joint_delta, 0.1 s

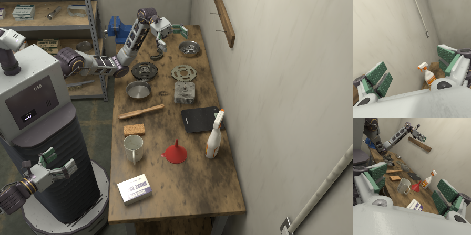R joints 17 22 1 124 -71 85 -54, 437 -91 323, -6 100 -7, 97 8 22, 112. L joints -4 49 67 121 -90 73 -24, 430 582 496, 98 -21 -7, -22 -96 -18, 112. Torso joints 375. Camera 1176 -372 1362, -40 52 -75, 77 64 4

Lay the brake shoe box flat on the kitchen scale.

R494500501499500501494500 L497493500504499498497500 T524
